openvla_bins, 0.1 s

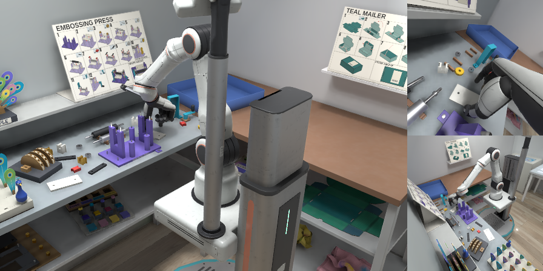R -218 -37 1931, -15 85 51, 49 -39 78, 52, tips 22 16 177, 21 117 178, 9 62 106, -15 57 94, -31 56 85. Base. Camera 889, 2 -89 -46

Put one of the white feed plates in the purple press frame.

128 130 128 128 128 128 98 128 128 128 128 128 128 128 128 128 128 128 128 128 128 128 128 128 128
